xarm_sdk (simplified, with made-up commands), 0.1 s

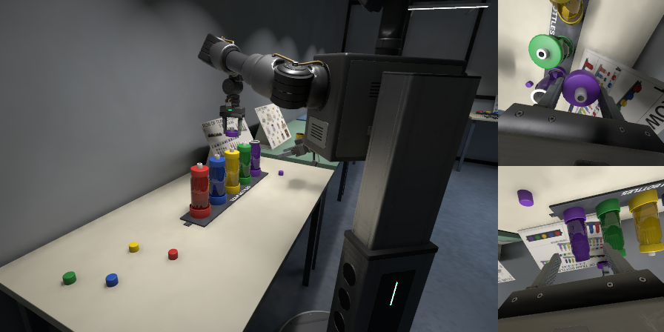R 522 92 151, 54 72 -43, -80 59 -2, 79. L 610 324 234, -1 -1 -100, 56 83 -1, 63. Base. Camera -658 540 537, 91 -22 -34, -22 -97 4
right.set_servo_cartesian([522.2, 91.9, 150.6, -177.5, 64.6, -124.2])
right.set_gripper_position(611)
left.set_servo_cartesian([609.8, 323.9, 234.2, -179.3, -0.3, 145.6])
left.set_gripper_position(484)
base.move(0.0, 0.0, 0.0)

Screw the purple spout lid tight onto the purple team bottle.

right.set_servo_cartesian([521.2, 93.3, 151.0, -177.4, 64.7, -124.1])
left.set_servo_cartesian([607.9, 325.8, 234.4, -179.2, -0.1, 145.6])
left.set_gripper_position(345)
base.move(6.4, -0.1, -2.4)
